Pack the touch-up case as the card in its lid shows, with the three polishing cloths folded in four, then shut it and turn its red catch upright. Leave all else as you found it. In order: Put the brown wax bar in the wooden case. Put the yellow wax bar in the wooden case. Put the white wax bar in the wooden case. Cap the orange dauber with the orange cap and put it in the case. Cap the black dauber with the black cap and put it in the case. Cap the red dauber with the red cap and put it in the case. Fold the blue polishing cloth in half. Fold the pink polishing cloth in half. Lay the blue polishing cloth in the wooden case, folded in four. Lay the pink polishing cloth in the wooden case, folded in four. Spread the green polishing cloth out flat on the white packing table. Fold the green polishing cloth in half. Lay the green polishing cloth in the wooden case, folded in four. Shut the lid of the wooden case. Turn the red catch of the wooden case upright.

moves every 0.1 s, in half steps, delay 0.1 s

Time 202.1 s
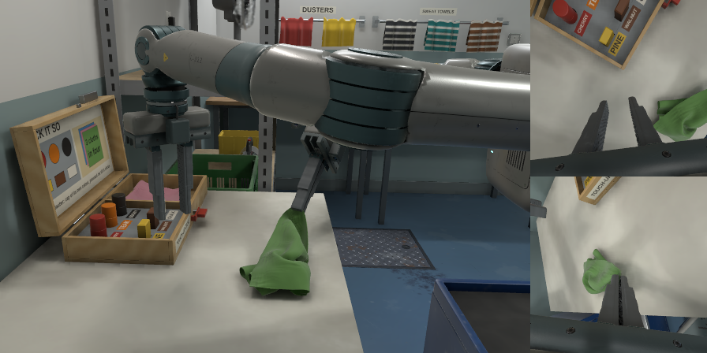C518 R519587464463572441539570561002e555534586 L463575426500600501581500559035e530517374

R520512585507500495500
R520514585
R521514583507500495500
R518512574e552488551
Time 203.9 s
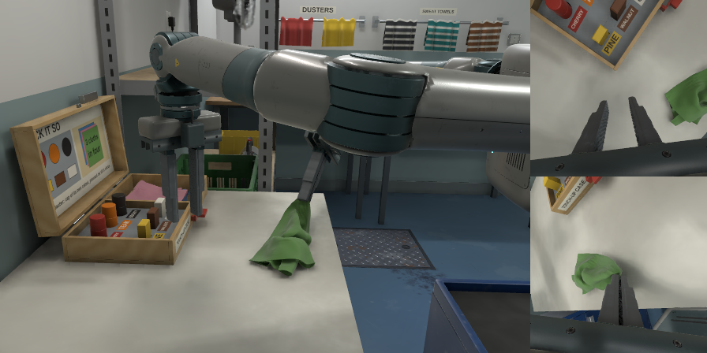C518 R524591487466576445541564564002e571531605 L470579431499600500572500569038e531519370

L589542551500454498500e501518492
L591544552500454498500
L591544550500454498500
L589546549500456498500
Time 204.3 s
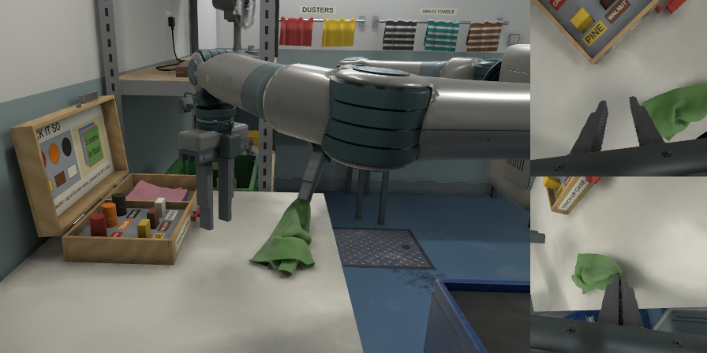C518 R524591487466576445541564564002e571531605 L482584438499600500556501583038e532521369

L578548544502466498500
L565550537502476498500
L550552529
L539550521
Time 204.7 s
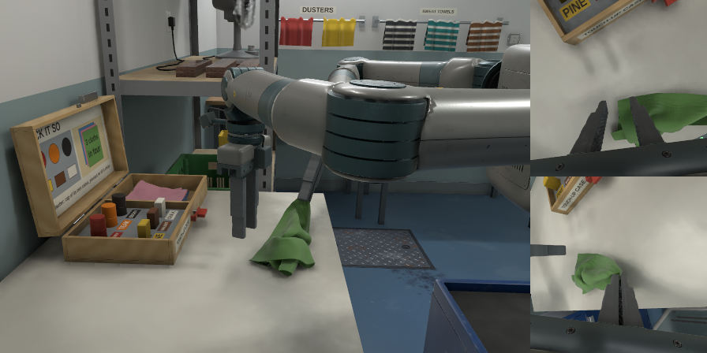C518 R524591487466576445541564564002e571531605 L494592445499600500538500593038e531525369

L528546515
L519542509
L510536504
L504530501
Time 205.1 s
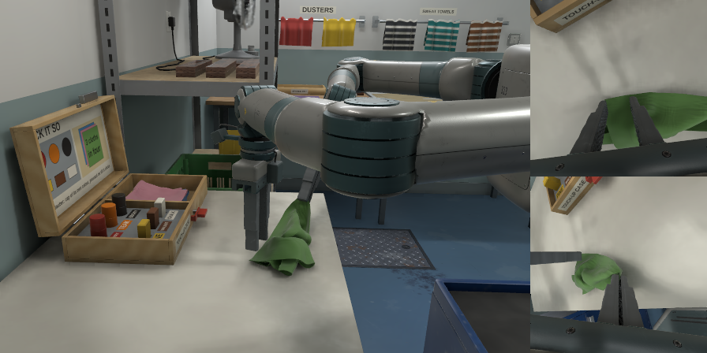C518 R524591487466576445541564564002e571531605 L499600448500600500536500593038e531530369

L504520501
hold
hold
hold
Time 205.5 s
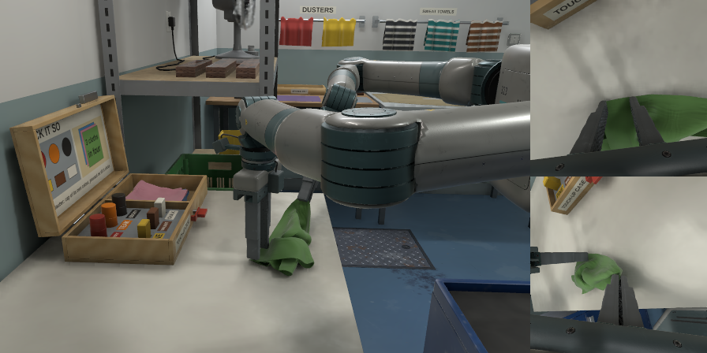C518 R524591487466576445541564564002e571531605 L499604448500600500536500593038e531532370

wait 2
L500500498
L500502498
hold
L502502498
L502502498
